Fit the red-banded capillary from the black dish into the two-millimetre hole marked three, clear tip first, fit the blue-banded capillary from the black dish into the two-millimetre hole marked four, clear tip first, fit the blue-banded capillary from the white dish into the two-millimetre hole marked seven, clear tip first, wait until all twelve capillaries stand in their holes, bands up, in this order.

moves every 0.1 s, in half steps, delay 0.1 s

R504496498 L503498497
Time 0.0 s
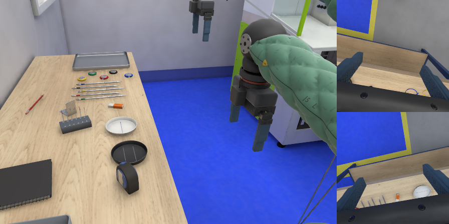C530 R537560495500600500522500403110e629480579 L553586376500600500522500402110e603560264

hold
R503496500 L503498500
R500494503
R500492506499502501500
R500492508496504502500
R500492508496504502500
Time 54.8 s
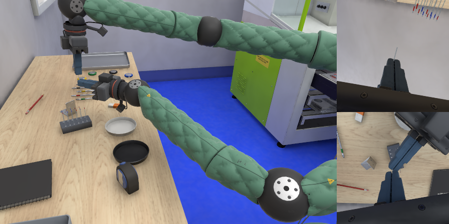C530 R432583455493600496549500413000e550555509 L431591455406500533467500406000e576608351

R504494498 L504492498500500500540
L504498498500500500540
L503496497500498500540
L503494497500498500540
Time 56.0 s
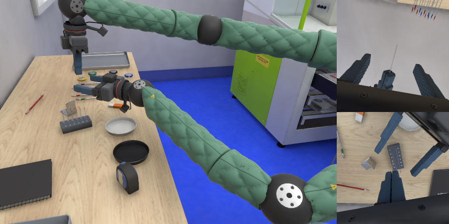C530 R432583455493600496549500413000e550554509 L437590453405500532468500405082e578611347

R503538497 L612494461e525544420
R501554499 L612496464e528542428
R503566500 L595498470e526536442
R503564500 L567498477e518526465
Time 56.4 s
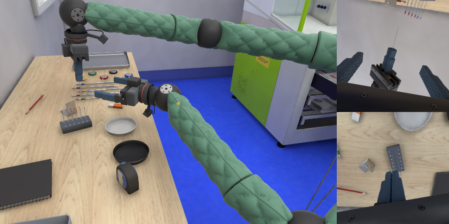C530 R432589454493600496549500413000e550559510 L456590446405500532468500405110e583619328

R503564500 L536498490
R503558500 L513496495
R504546498
R503528500 L503496497
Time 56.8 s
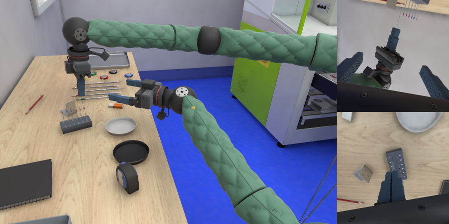C530 R432605455493600496549500413000e550566512 L467590443405500532468500405110e585623322

R503510497
R504500498
hold
hold
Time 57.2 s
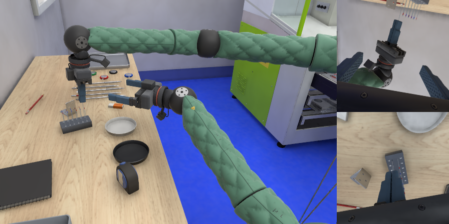C530 R432609454493600496549500413000e550568512 L467590443405500532468500405110e585623322

R506500500
R507504501
R507506501
R504502498
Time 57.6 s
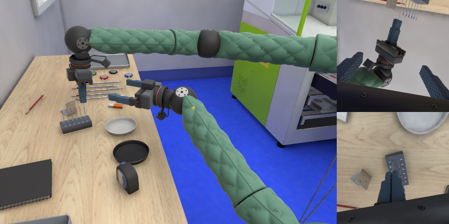C530 R432610455493600496549500413000e550569513 L467590443405500532468500405110e585623322

R501500496
R500500497
R503502497
R504504498
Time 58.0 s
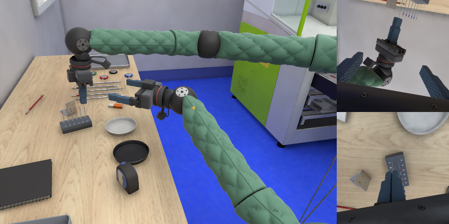C530 R432611455493600496549500413000e550569512 L467590443405500532468500405110e585623322

hold
R503506500
R503506500500500500500
hold
R504504498
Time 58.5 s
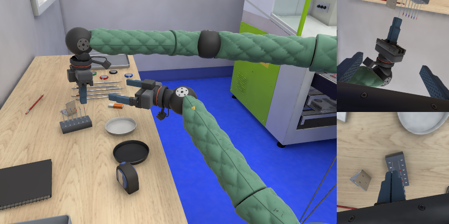C530 R432611455492600496549500413000e550569513 L467590443405500532468500405110e585623322

R503494497
R503484497e490492472
R504482498
hold
hold
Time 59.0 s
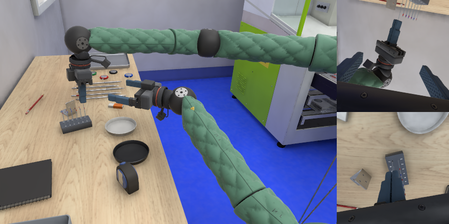C530 R432609455492600496549500413000e550567513 L467591443405500532468500405110e585623322

hold
R503502497
R501508496
hold
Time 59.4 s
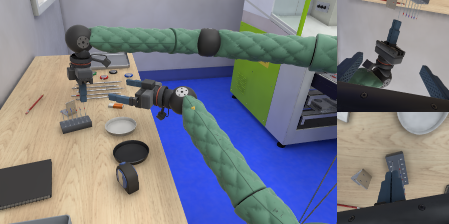C530 R432609455492600496549500413000e551567513 L467590443405500532468500405110e585623322

R501502499
hold
hold
R504500498
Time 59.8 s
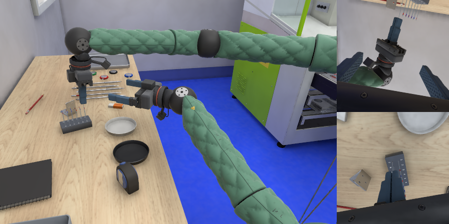C530 R432611455493600496549500413000e550568513 L467590443405500532468500405110e585623322

R504502498
hold
hold
R503496497
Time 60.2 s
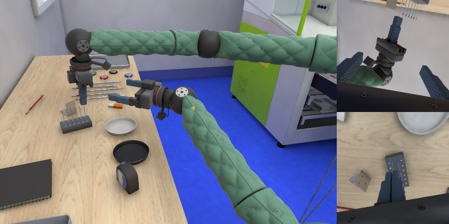C530 R432612455492600496549500413000e551569513 L467590443405500532468500405110e585623322

hold
R504498498
R503504500
R503512500
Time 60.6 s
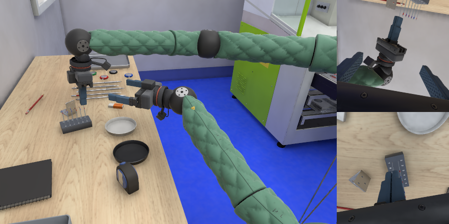C530 R432612455492600496549500413000e550569513 L467590443405500532468500405110e585623322

R503516497
R503514497
R503506497
R503500500500500500507
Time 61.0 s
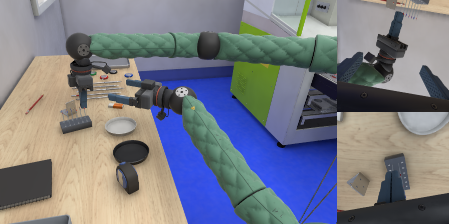C530 R432615455492600496549500413000e551571513 L467590443405500532468500405110e585623322

hold
hold
hold
hold
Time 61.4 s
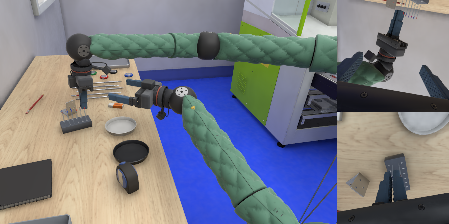C530 R432616455493600496549500413005e551571513 L467590443405500532468500405110e585623322

hold
R504476498
R504456498
R503432497
